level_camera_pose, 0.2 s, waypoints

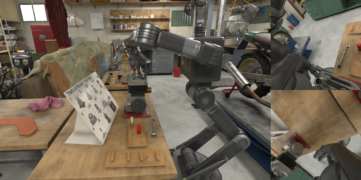R -13 235 1340, 24 0 -97, -2 100 -1, 66, tips 15 6 124, 24 87 125, 6 88 126, -10 40 66, -21 39 59. L 41 246 966, 0 100 0, -77 0 64, 9, tips 15 -30 125, 15 -64 126, 6 -43 72, -10 -40 63, -21 -38 57. Base. Camera 499, -1 33 94, 100 2 0
R497559585524500403498600499066t500500500i500500500m500500500r500500500l500500500 L510562491500600500423500564009t500500500i500500500m500500500r500500500l500500500 B500500500

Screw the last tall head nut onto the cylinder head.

Rt499499500r500500499 L510562492500600501405500531009i501500500m500500502r500500502
